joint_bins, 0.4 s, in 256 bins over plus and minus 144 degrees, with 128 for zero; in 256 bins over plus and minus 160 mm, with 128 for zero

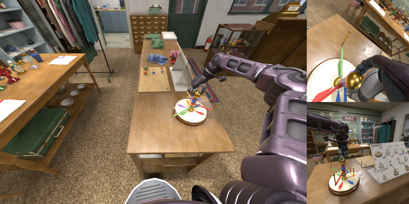R joints 105 56 -116 67 124 -72 -69, 525 -347 182, -8 -25 -97, 29 92 -26, 37, tips 13 15 104, 20 64 106, 6 65 105, -9 36 47, -18 35 43. Torso joints 688. Base. Head -10 47. Camera 130 -17 589, 67 -12 -73, -17 -98 0

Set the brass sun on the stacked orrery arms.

129 129 128 129 127 130 133 72 127 126 128 128 129 128 128 129 128 128 128 128 128 128 128 128 128 128 128 128 128
